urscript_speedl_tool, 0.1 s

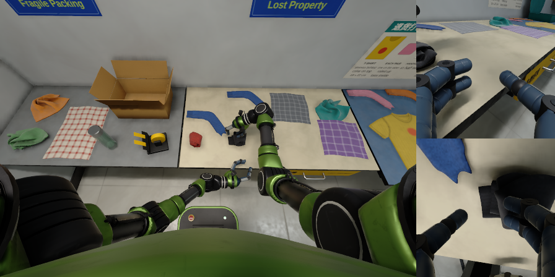R 148 841 475, -21 98 0, 98 21 2, 42, tips 0 -30 146, 12 29 147, -12 29 147. L 207 863 286, 75 9 65, 66 0 -75, 32, tips 0 25 145, 12 -24 146, -12 -24 147. Base. Head 0 62. Camera 1712, 0 88 47, 100 0 0

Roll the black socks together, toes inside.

speedl(in_tool([0.007, 0.090, -0.041, 0.11, 0.10, 0.17]), a=5) # right
rq_move(170) # right
set_thumb([0.000, 0.000, 0.000]) # right
set_index([0.000, 0.000, 0.000]) # right
set_middle([0.000, 0.000, 0.000]) # right
speedl(in_tool([0.000, 0.000, 0.000, 0.00, 0.00, 0.00]), a=5) # left
rq_move(190) # left
set_thumb([0.000, 0.000, 0.000]) # left
set_index([0.000, 0.000, 0.000]) # left
set_middle([0.000, 0.000, 0.000]) # left
set_base([0.000, 0.000, 0.00])
set_head([0.00, 0.00])
